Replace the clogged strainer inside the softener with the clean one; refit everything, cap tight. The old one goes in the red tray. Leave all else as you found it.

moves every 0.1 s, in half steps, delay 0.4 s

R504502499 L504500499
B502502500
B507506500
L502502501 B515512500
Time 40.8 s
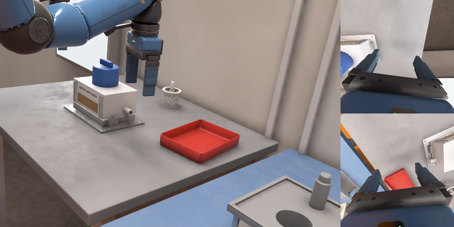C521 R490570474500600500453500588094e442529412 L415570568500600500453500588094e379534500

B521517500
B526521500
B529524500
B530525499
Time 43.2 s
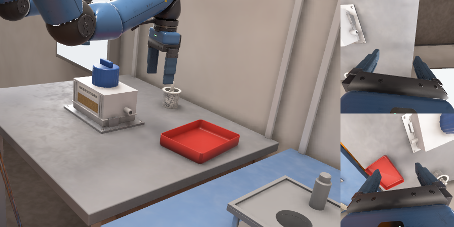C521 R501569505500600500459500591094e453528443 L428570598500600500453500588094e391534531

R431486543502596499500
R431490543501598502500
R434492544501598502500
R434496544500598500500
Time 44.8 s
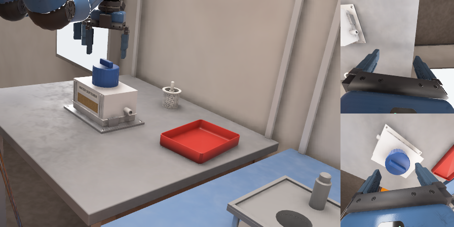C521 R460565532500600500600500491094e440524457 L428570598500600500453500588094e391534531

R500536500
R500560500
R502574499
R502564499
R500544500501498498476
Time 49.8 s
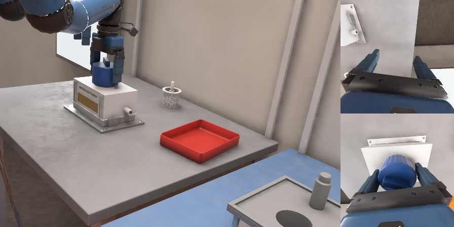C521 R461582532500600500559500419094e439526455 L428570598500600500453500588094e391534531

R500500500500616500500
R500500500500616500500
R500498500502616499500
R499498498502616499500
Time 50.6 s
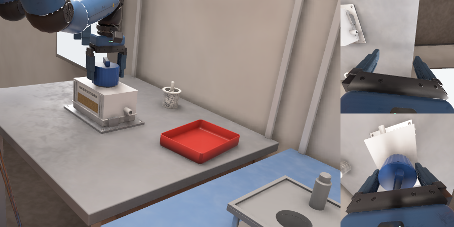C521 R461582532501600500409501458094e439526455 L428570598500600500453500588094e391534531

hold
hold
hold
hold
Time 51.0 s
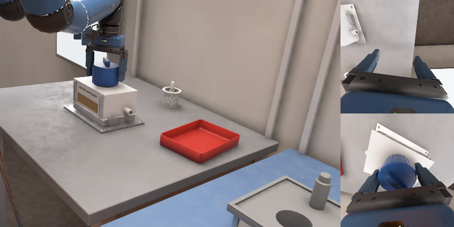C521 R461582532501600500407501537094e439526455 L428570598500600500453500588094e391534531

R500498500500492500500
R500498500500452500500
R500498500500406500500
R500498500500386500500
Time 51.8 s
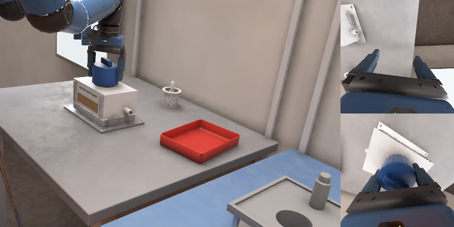C521 R461582532500600500400500494082e439526455 L428570598500600500453500588094e391534531

R500498500499384498500
R500498500499384498500
R500498500499384498500
R500498500499384498500
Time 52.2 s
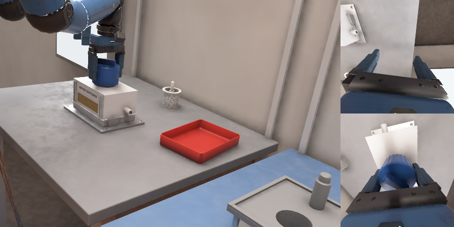C521 R460582532500600500441500419082e439526455 L428570598500600500453500588094e391534531

R500498500499384498500
R500498500499384498500
R500498500499392498500
R501498502499434498500
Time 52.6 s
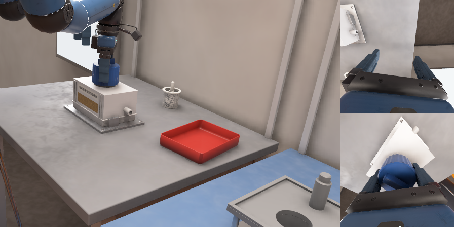C521 R460582532500600500526500403082e439526455 L428570598500600500453500588094e391534531

R501498502501478498500
hold
hold
R501498502501500498514
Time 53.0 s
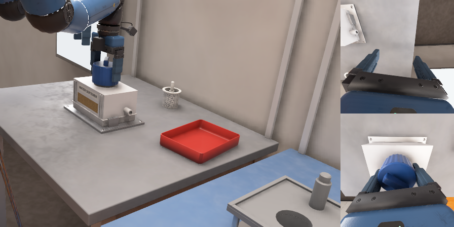C521 R460582532500600500588500452082e439526455 L428570598500600500453500588094e391534531

hold
hold
hold
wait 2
R499500498500508500500
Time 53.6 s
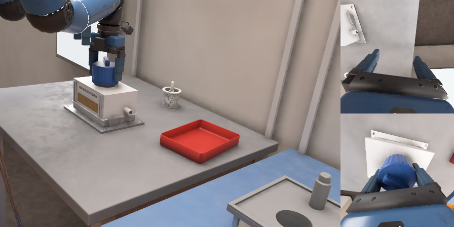C521 R460582532500600500590500455082e439526455 L428570598500600500453500588094e391534531

R499500498500548500500
R499500498500590500500
R499500498500608500500
R500500500500612500500
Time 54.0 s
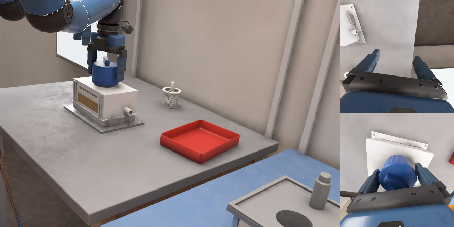C521 R461582532500600500589500455094e439526455 L428570598500600500453500588094e391534531

R500500500500612500500
R500500500501612502500
R500500500501612502500
R500498500500612500500
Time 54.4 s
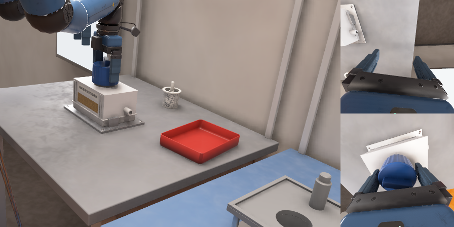C521 R461582532501600500542500409094e439526455 L428570598500600500453500588094e391534531

R500498500500612500500
R500500500500612500500
R499500498500612500500
R499498498500612500500
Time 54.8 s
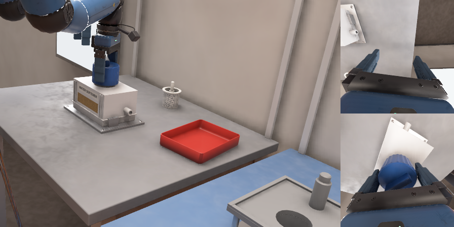C521 R461582532500600500459500409094e439526455 L428570598500600500453500588094e391534531

R500498500500612500500
R500500500500610500500
R500500500500610500500
R500500500502612499500
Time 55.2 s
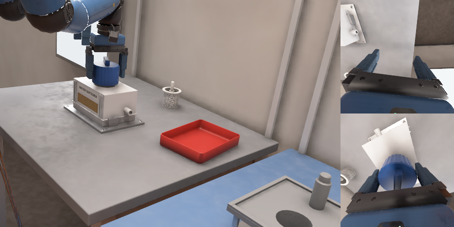C521 R461582532500600500404500472094e439526455 L428570598500600500453500588094e391534531

R500498500502614499500
R498500499501604502476
R499500498501564502500
R500500500500522500500
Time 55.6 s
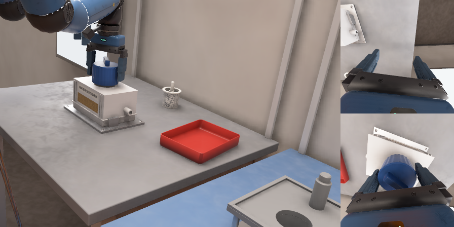C521 R461582532500600500416500554094e439526455 L428570598500600500453500588094e391534531

hold
hold
hold
R500498500500492500500
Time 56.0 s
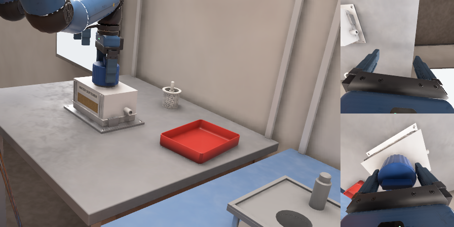C521 R461582532500600500462500592093e439526455 L428570598500600500453500588094e391534531

R500498500500452500500
R500498500500410500500
R500498500500392500500
R500498500500388500500
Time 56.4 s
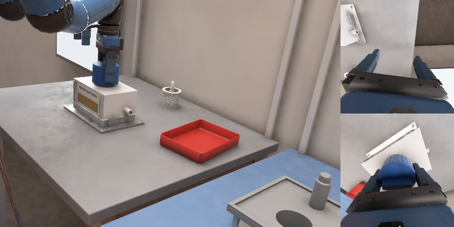C521 R461582532500600500461500592083e439526455 L428570598500600500453500588094e391534531

R500498500500388500500
R500496500499388498500
R500496500499388498500
R500496500499388498500
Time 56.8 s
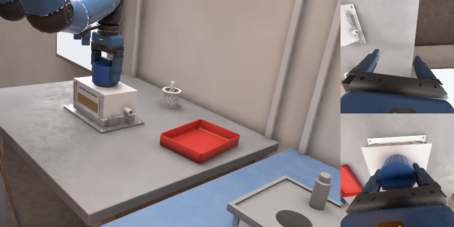C521 R461582532500600500412500548083e439526455 L428570598500600500453500588094e391534531

R500496500499388498500
R500496500499388498500
R500496500499388498500
R500496500499388498500
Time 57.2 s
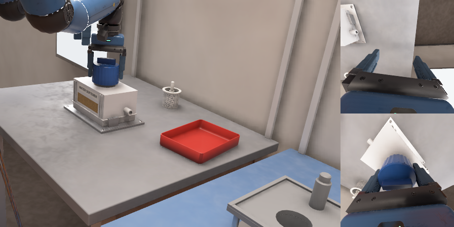C521 R461582532500600500406500465083e439526455 L428570598500600500453500588094e391534531

R500496500500388500500
R500496500500388500500
R500494500500388500500
R500494500500386500500
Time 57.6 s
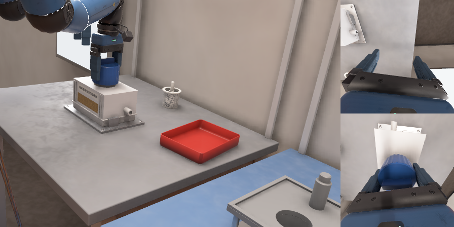C521 R461581532500600500465500406083e439526455 L428570598500600500453500588094e391534531

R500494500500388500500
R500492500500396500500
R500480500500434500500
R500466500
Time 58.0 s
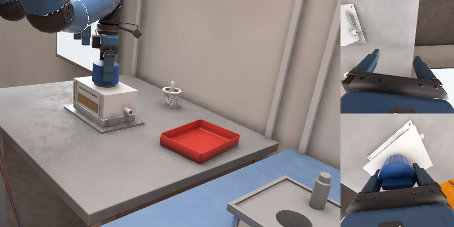C521 R461581532500600500548500412083e439526455 L428570598500600500453500588094e391534531

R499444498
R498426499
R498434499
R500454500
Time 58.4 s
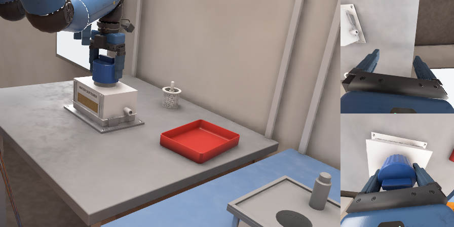C521 R461578532500600500590500455084e439525455 L428570598500600500453500588094e391534531

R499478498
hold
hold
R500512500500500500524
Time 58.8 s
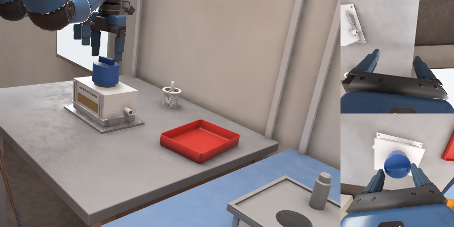C521 R460564532500600501589500455070e440524457 L428570598500600500453500588094e391534531

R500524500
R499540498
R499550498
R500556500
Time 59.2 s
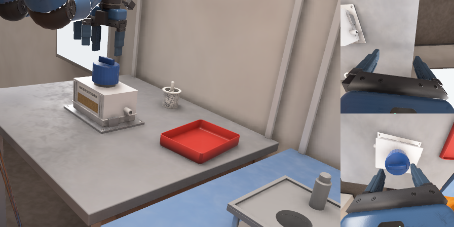C521 R460563532500600500589500455070e440524457 L428570598500600500453500588094e391534531

R500554500
R500542500
R500530500
R500516500
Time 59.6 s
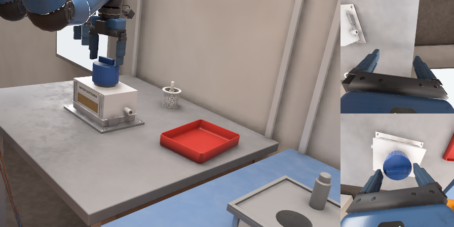C521 R460573532500600500589500455094e439525456 L428570598500600500453500588094e391534531

hold
hold
R499498498500500500476
hold
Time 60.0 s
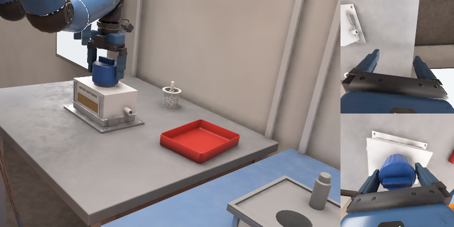C521 R460581532500600500589500455094e439526455 L428570598500600500453500588094e391534531

hold
hold
hold
hold
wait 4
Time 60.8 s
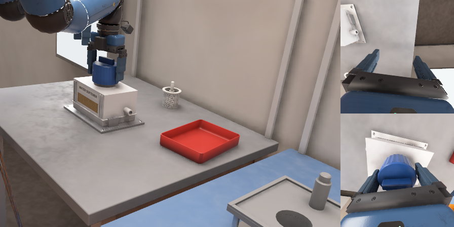C521 R460581532500600500589500455094e439526455 L428570598500600500453500588094e391534531

hold
R500494500
R500486500
R500474500
R500458500
R500428500
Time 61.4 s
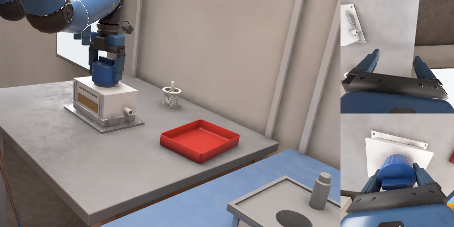C521 R460581532500600500589500455083e439526455 L428570598500600500453500588094e391534531

R499422496
R500434500
R501456502
R501478502
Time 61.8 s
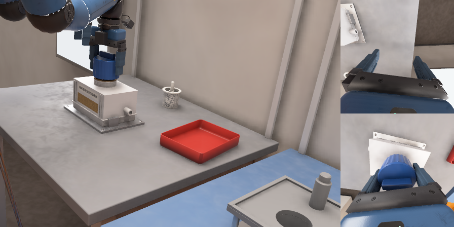C521 R461573532500600500589500455083e439525455 L428570598500600500453500588094e391534531

hold
hold
hold
hold
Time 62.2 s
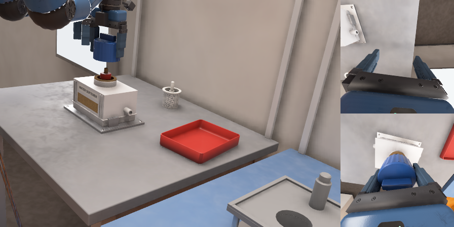C521 R461563532500600500589500455083e440524457 L428570598500600500453500588094e391534531

hold
R511500488500504500500 L507498488501500498460
R526500476500508500500 L516494470503500495460
R547498455500516500500 L528490446504500493460
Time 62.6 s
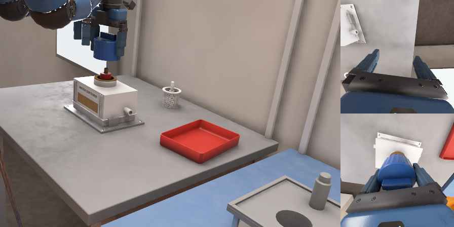C521 R461563532500600500589500455083e440524457 L428570598500600500453500588094e391534531

R565498435500522500500 L538484424507500490500
R574498426503526497500 L545482410508500485466
R578498425505526496500 L546482408508500483500
R578498425505526496500 L547482409509502481500
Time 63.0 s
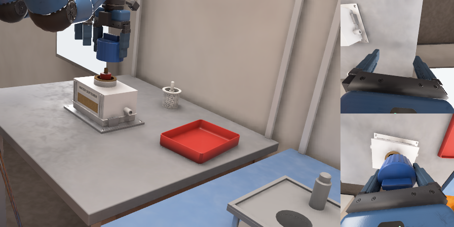C521 R466563527500600500586500449083e442526454 L431569592504600502453500588080e390536526

R579500427503526497500 L545484412510502478500
R577500428503526497500 L545488412510500478500
R577498428501526498500 L547490411508500479500
R578498425501526498500 L549492409508500479500
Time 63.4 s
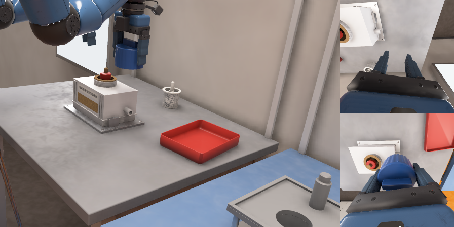C521 R483562510502600504574501433083e446531443 L442565572516598509453499588046e384540512

R580498425499526498500 L549494409509500481500
R578500423499528498500 L545498412508502483500
R576500426498528501500 L541500417506502486500
R576500426498526501500 L530500439504500491500
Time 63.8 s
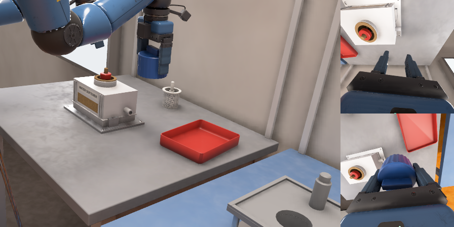C521 R501562494504600505560502420083e450533435 L452562552531594517453500588046e374541501

R578498425497526503500 L520500463502500493500
R576498426497526503500 L510500483
R576498426497526503500
R575498428497526505500
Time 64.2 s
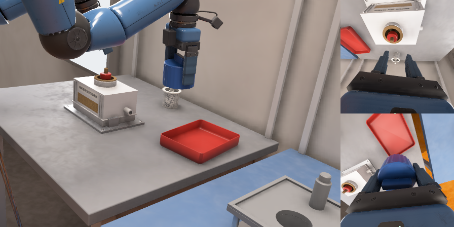C521 R518563477505600504542502409083e456532430 L460562535540589522453499588046e366540499

R568498432497524505500 L500500500
R550498448496518501500
R532498468498510499500
R515498487500504500500
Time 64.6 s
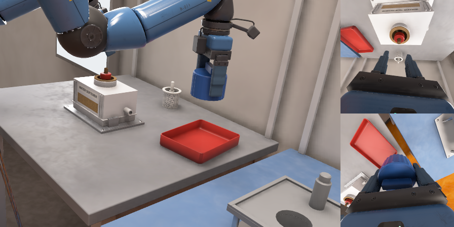C521 R535563461501600501522501403083e466529427 L461562533542588522453500588046e366540499

R503496497500502500500
R498498501
hold
hold
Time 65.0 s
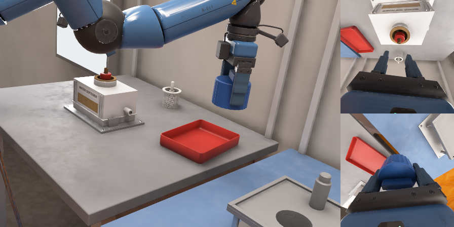C521 R543563453500600500513500401083e472526425 L462562532542588522453500588046e366540499

hold
L500514500500500500482
L500530500
L500544500
L502554501
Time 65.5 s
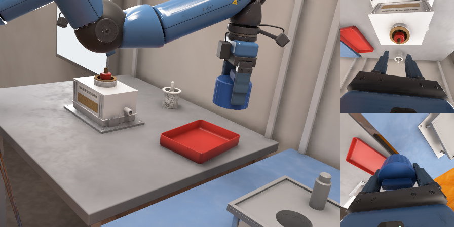C521 R543562453500600500513500401083e471526425 L462562533542588522453500588046e366540499

L502548501
L500534500
L500518500
hold
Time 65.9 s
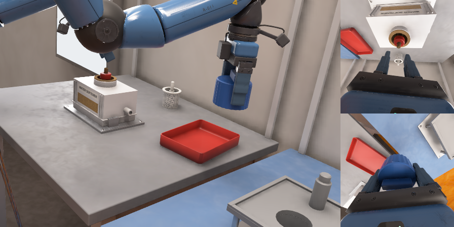C521 R543562453500600500513500401083e471526425 L462570533541588522453500588028e363540499

hold
L498500499500500500472
hold
hold
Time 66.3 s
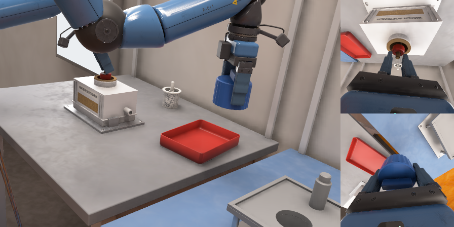C521 R543562453500600500513500401083e471526425 L462576533542588522453500588028e362540498

hold
hold
hold
L500496500
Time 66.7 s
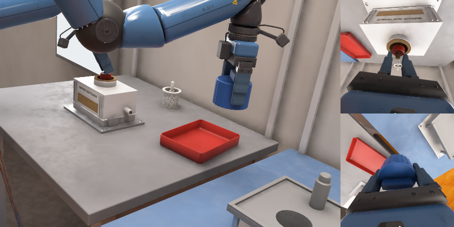C521 R543562453500600500513500401083e471526425 L462576533542588522453500588020e362540498

L500482500
L500464500
L500436500
L502416499
L513426494500502500500
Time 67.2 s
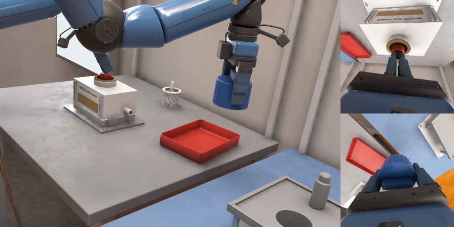C521 R543562453500600500513500401083e471526425 L462576533541588522453500588011e363540498

L529452483500504500500
L556480469500508500500
L580498458500512500500
L592504452500516500500
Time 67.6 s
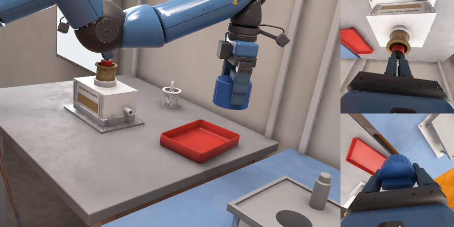C521 R543562453500600500513500401083e471526425 L462561533542588522454500589011e368540500

L595506447500516500500
L595506447499516498500
L595504447499516498500
L595504447498516499500
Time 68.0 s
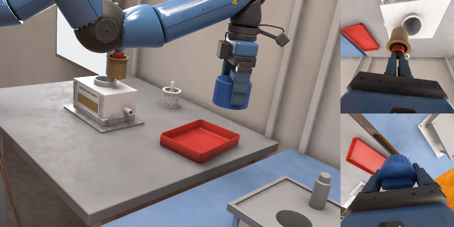C521 R543562453500600500513500401083e471526425 L476558525543588519460499592011e382540503

L593506448498516501500
L594506450500516500500
L594508450499514498500
L590524451499514498500
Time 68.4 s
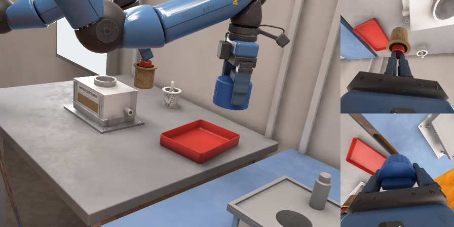C521 R543562453500600500513500401083e471526425 L498559514545588514471499596011e400537502

L581542456499514498500
L559566468499510498500
L538580479499506498500
L516568489
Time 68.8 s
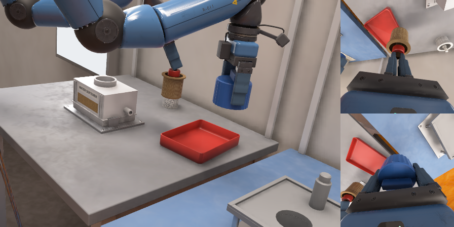C521 R543563453500600500513500401083e471526425 L518562502546588509482500598011e416531500

L502546499500502500500
L499522502
hold
hold
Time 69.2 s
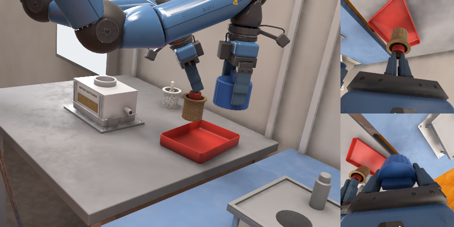C521 R543563453500600500513500401083e471526425 L530577496546588506489500599011e423527498

L498510501
L498526501
L500538500
L500544500
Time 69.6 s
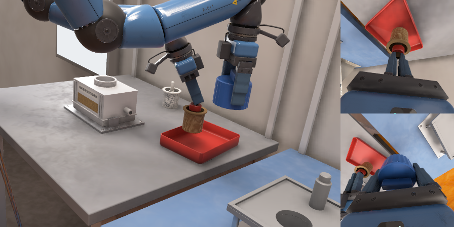C521 R543562453500600500513500401083e471526425 L530581496546588505489500599011e423527498

L498536499
L498522499500500500535
L498510501
hold
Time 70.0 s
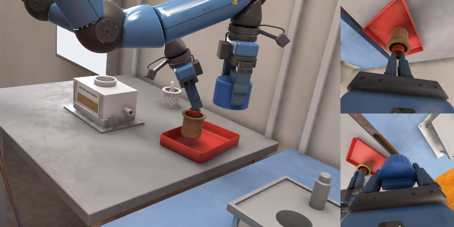C521 R543562453500600500513500401083e471526425 L531588496546588505489500599011e424526498

hold
hold
hold
hold
